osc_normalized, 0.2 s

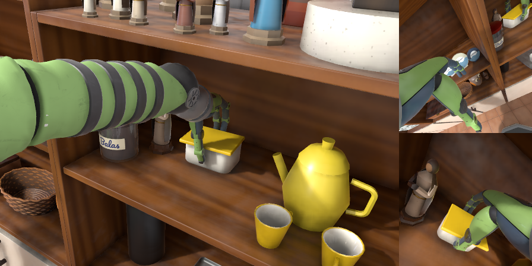R 744 -385 51, 33 -1 -94, 94 8 33, 79, tips 16 -1 147, 23 93 144, 6 93 144. L 441 -6 123, 0 0 -100, -100 0 0, 118, tips 15 27 141, 23 -110 144, 6 -110 144. Camera 165 -686 408, 77 44 -46, 52 -85 6

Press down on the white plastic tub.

[0.003, -0.001, -0.020, 0.000, 0.000, 0.000, -0.21, 0.000, -0.018, -0.004, 0.004, -0.007, -0.004, 0.000, -0.016, -0.004, -0.002, 0.001, 0.001, 0.000, 0.000, 0.000, -1.00, 0.000, 0.000, 0.000, 0.000, 0.000, 0.000, 0.000, 0.000, 0.000]
